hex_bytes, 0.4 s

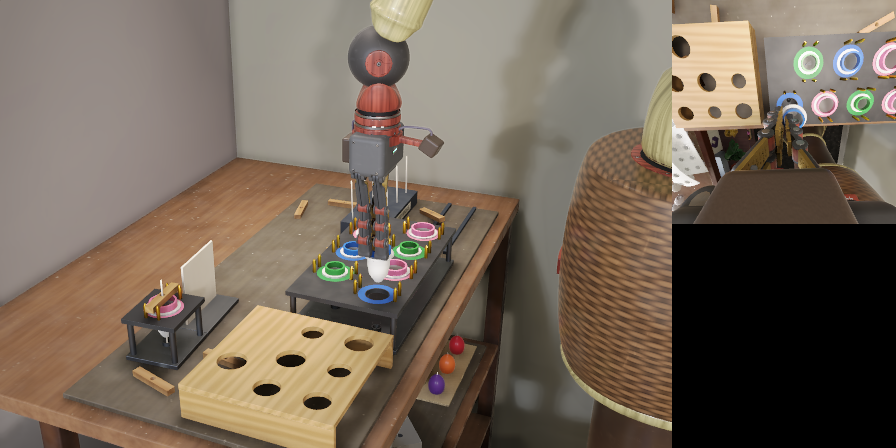R 57 517 1063, 0 100 0, 39 0 92, 3. Base. Camera 687, 0 41 91, 100 0 0

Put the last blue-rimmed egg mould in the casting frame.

7FB7ED87F800800800FFF800800800
